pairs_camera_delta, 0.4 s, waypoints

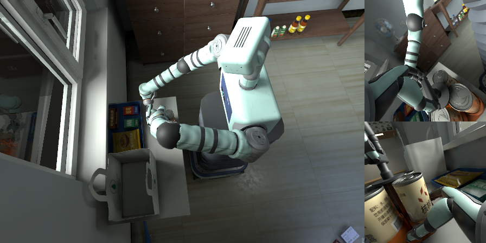R -144 -2 1341, 73 64 24, -57 76 -30, 81, tips 12 -8 104, 18 86 105, 3 87 105. L -102 -26 1208, 0 38 93, 6 92 -38, 56, tips 13 -5 105, 17 -73 105, 3 -74 105. Base. Camera 1277, 0 -37 -93

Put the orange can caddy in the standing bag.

R: position x=-30 y=-30 z=-10 rotation rx=+1.0 ry=+0.0 rz=+2.2 thumb thumb_x=+0 thumb_y=+0 thumb_z=+1 index index_x=+0 index_y=+0 index_z=+0 middle middle_x=+0 middle_y=+0 middle_z=+0 | L: position x=-1 y=-5 z=-15 rotation rx=+0.0 ry=+0.0 rz=-0.1 grip=-14 thumb thumb_x=+2 thumb_y=-33 thumb_z=-6 index index_x=-1 index_y=+23 index_z=-3 middle middle_x=+0 middle_y=+13 middle_z=-2 | base forward=+0 left=+0 turn_left=+0.0
